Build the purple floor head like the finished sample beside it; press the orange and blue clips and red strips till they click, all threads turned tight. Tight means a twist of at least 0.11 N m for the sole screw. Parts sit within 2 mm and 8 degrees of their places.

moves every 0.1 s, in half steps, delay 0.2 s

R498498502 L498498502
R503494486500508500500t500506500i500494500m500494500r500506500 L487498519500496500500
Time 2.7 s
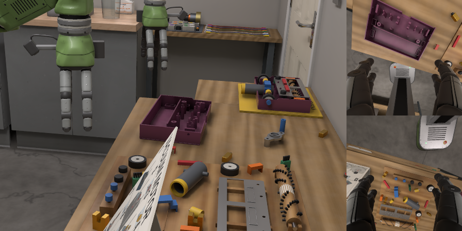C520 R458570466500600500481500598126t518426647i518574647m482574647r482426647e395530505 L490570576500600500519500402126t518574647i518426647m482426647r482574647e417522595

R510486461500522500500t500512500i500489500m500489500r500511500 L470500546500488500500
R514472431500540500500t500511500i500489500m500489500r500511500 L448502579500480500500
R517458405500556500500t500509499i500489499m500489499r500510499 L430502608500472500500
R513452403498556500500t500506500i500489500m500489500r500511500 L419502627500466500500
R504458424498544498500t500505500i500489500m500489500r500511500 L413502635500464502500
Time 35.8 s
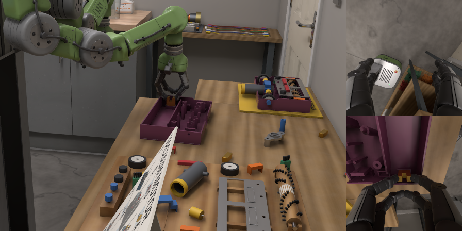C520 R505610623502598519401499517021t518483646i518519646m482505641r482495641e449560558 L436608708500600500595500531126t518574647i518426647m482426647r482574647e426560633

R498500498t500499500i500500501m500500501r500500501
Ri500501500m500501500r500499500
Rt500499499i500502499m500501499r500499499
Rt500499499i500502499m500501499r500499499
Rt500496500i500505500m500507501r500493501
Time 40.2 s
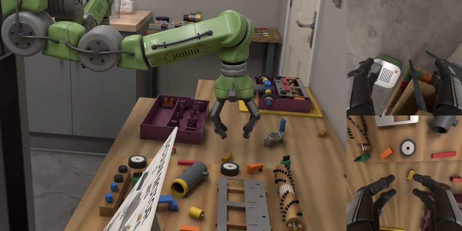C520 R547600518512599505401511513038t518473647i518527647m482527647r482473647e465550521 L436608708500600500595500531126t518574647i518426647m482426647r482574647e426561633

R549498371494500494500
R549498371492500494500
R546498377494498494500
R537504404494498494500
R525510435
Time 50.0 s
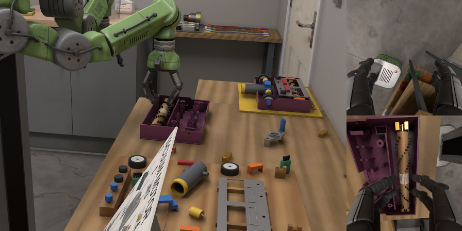C520 R497602589500600501401500517032t518476647i518524646m482524646r482476646e437558543 L436608708500600500595500531126t518574647i518426647m482426647r482574647e426561633

R489492414500560500500
R486496383500578500500
R485498367500588502500
R486500359498594502500
R495502360498596502500
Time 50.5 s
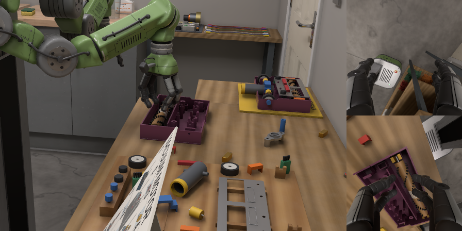C520 R495601565500600502426499567033t518475647i518525647m482525646r482475646e428560533 L436608708500600500595500531126t518574647i518426647m482426647r482574647e426561633

R509502361498594502500
R523500363496590502500
R533500362496588502500
R531502362498586500500
R519500361498582500500
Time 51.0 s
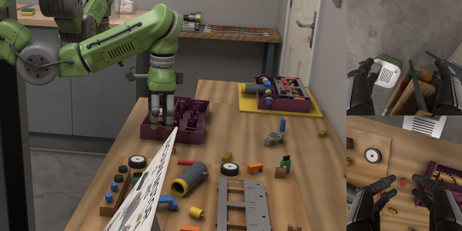C520 R499601528500600501502499600034t518475647i518525647m482525646r482475646e426563528 L435608708500600500595500531126t518574647i518426647m482426647r482574647e426561633

R501498360498582500500
R481498361496584500500
R459500366496588500500
R441500373498592500500
R440504395498584500500
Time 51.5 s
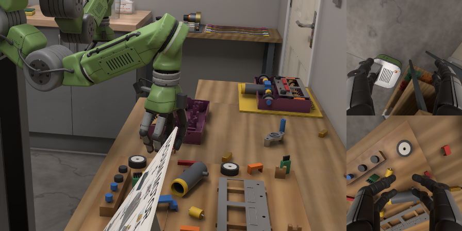C520 R498601492500600501572499569034t518475647i518525647m482525646r482475646e432565521 L436608708500600500595500531126t518574647i518426647m482426647r482574647e426561633

R452512424498566502500
R469512454498542502500
R487506479498520500500
hold
hold
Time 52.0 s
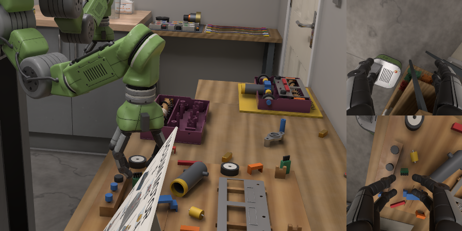C520 R488603474500600501597500525034t518475647i518525647m482525646r482475646e430568517 L436608708500600500595500531126t518574647i518426647m482426647r482574647e426561633

hold
hold
R498516504
R500532506500502500500e494516506
R500536506e492512506
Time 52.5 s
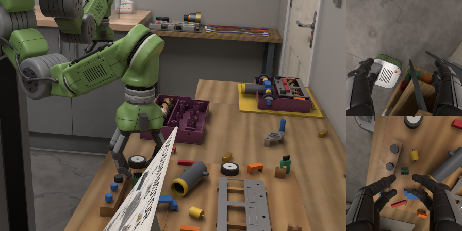C520 R488604474500600500597500525034t518475647i518525647m482525646r482475646e430569517 L436608708500600500595500531126t518574647i518426647m482426647r482574647e426561633

R498530502e490506507
R498518500
hold
hold
hold
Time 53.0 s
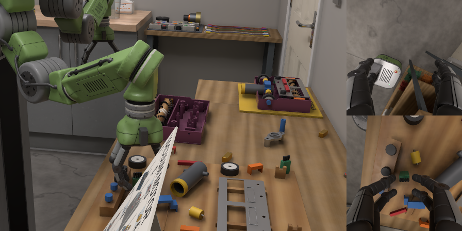C520 R488611475500600500597500524034t518475647i518525647m482525646r482475646e429571518 L436608708500600500595500531126t518574647i518426647m482426647r482574647e426561633

hold
hold
R498500502
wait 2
R500498500
hold
Rt500503500i500497500m500498500r500503500
Rt500508500i500492500m500492500r500508500
R498502500t500512500i500488500m500489500r500512500
